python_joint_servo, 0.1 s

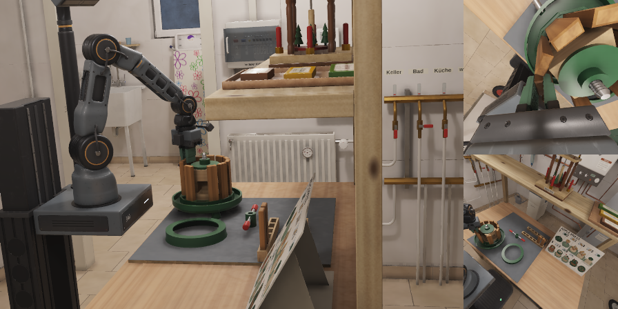R joints -43 6 128 0 46 -17, 307 231 184, 1 0 -100, 87 -49 0, 13. Torso joints 586. Base. Camera 875 -1728 657, -20 95 -22, 98 19 -6
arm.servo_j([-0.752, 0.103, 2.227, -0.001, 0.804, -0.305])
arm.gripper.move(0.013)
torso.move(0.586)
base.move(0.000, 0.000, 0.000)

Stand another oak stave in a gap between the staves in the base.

arm.servo_j([-0.752, 0.107, 2.231, -0.002, 0.796, -0.305])
arm.gripper.move(0.028)
